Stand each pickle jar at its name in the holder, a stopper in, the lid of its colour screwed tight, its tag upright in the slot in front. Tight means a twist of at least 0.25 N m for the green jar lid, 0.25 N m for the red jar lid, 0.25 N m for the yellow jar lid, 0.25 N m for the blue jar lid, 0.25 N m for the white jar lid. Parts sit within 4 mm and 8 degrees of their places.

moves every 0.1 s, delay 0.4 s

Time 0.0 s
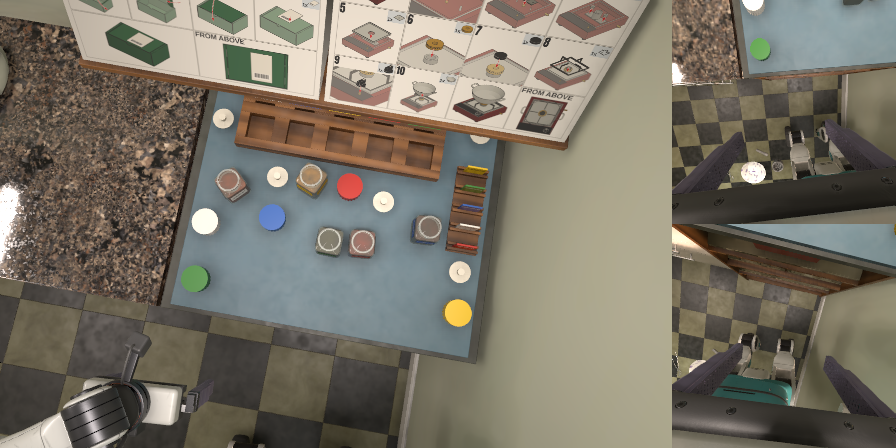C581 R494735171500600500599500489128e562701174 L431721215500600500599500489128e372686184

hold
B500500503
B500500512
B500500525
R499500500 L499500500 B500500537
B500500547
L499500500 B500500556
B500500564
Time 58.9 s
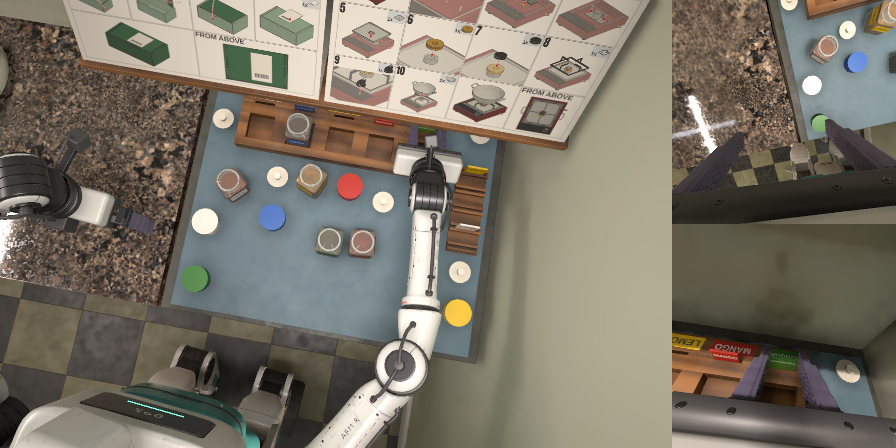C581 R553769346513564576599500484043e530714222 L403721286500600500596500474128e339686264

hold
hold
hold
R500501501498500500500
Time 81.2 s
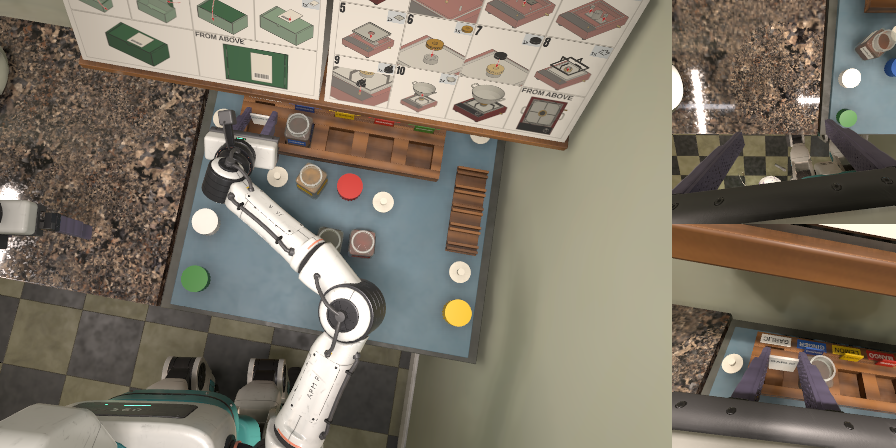C581 R462753351513571569599499483043e501695250 L375721280500600500600500498128e319686243

R502507503
R502502501500500500500
hold
hold
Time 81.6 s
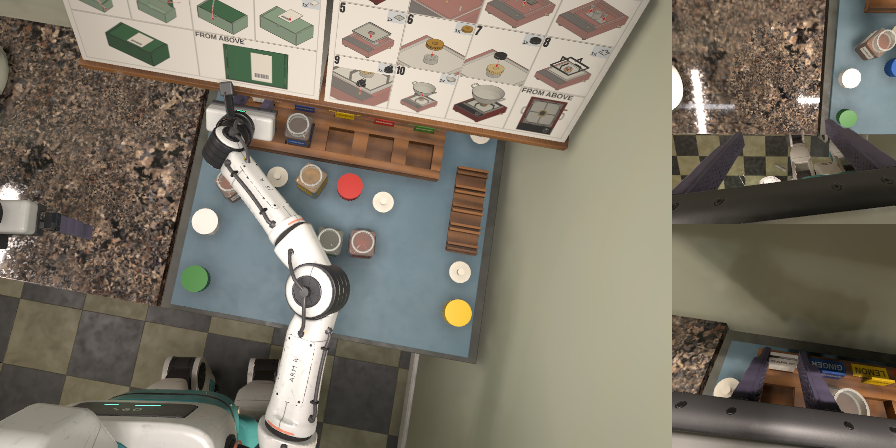C581 R462762363513571570598499483043e494703254 L376721280500600500600500498128e319686243

hold
hold
R500503499500500504500
R500505499500500508500
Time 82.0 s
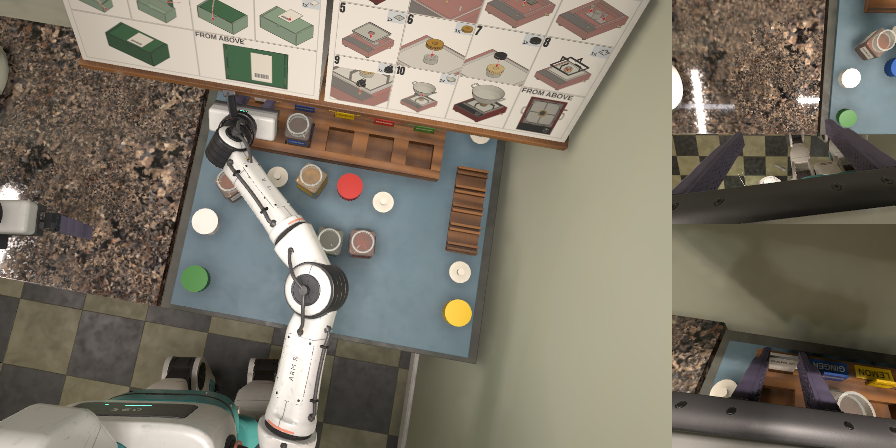C581 R462764364513570570599499483043e494704254 L376721280500600500600500498128e319686243

R501505499
R500505500
R500503501
R500501501
R500500499
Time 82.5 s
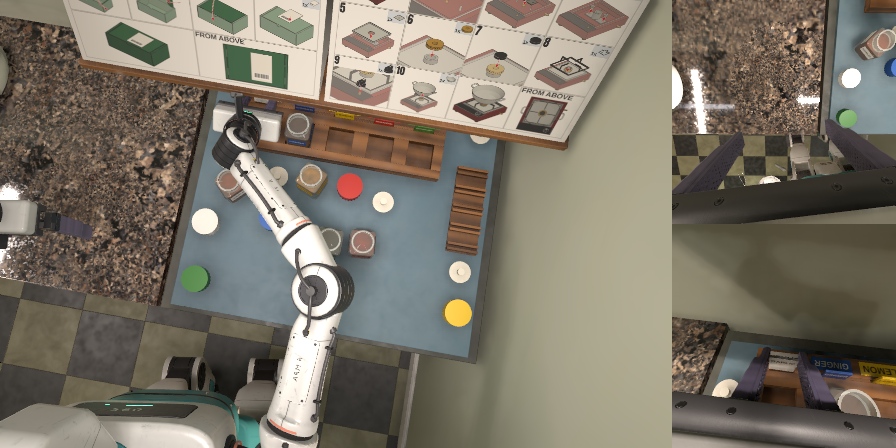C581 R463765363508571570598506483043e498705254 L376721280500600500600500498128e319686243

R500500496e503495498
R501501498
R502502499499500499500
R501502500499500497500
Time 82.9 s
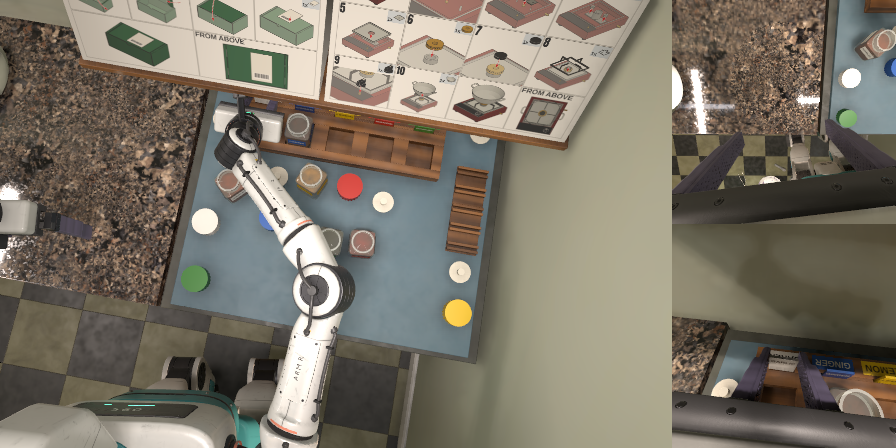C581 R462766363508571570598506483043e498706254 L376721280500600500600500498128e319686243

R500503500499500496500
R499503500499500496500
R498504500499500497500
R499502500500500498500
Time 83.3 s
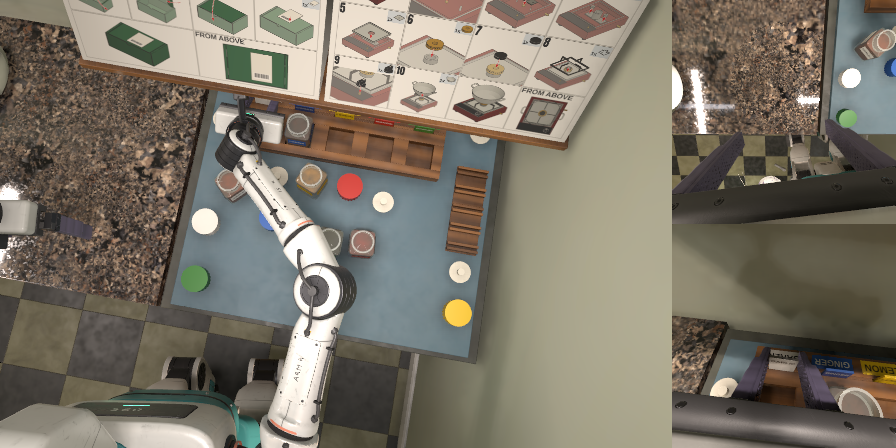C581 R463767363509571570598504483043e497705254 L376721280500600500600500498128e319686243

hold
R500499500
hold
R499501500
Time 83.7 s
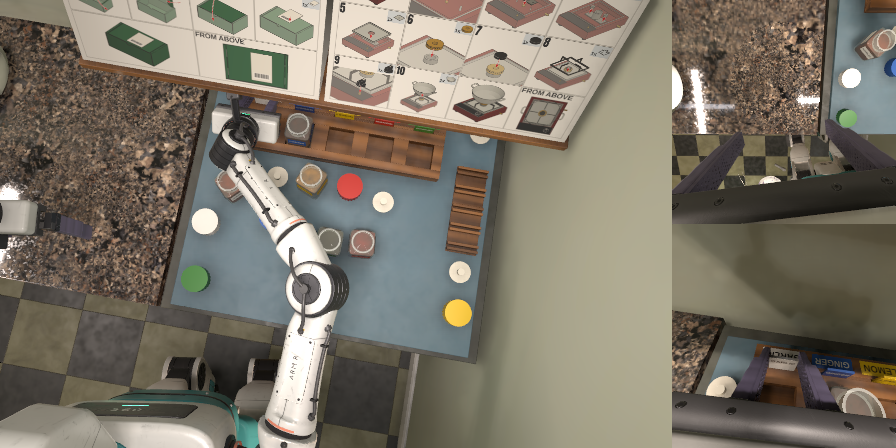C581 R462768363512571569599500483043e494705255 L376721280500600500600500498128e319686243

R499504500
R500507500
R500508500
R500507500
R500505500
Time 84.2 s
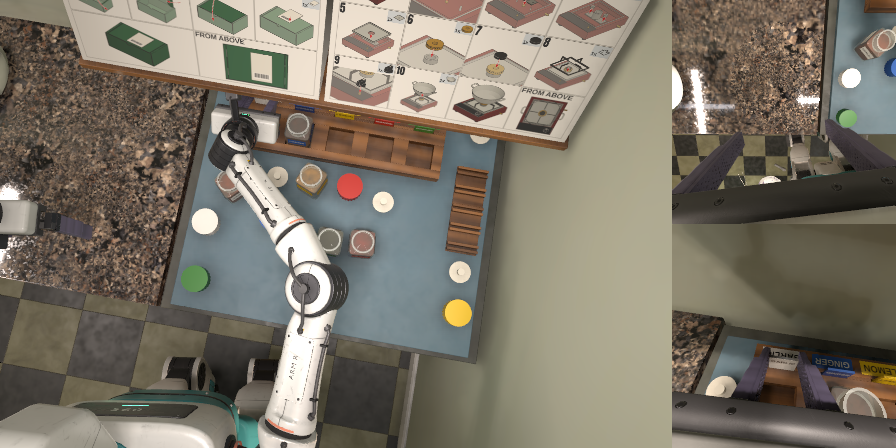C581 R462769363512571570599499483043e494706255 L376721280500600500600500498128e319686243

R500503500
hold
hold
R500501500499500500514
